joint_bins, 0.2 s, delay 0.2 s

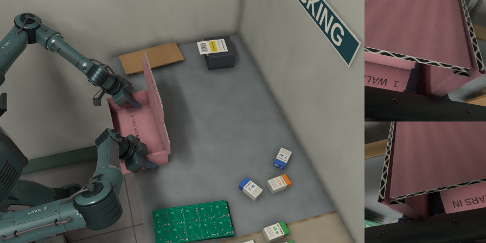R joints 102 8 -120 100 -119 64 -76, 506 4 775, 55 0 -83, 1 100 0, 13. L joints 87 63 -103 114 53 -58 63, 511 278 773, 53 -1 -85, 1 100 0, 14. Torso joints 261. Base. Camera 438 -626 1821, 16 58 -80, 96 -28 -1

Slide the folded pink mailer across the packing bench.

126 127 127 126 127 127 129 57 128 128 128 128 128 128 128 31 128 128 128 128
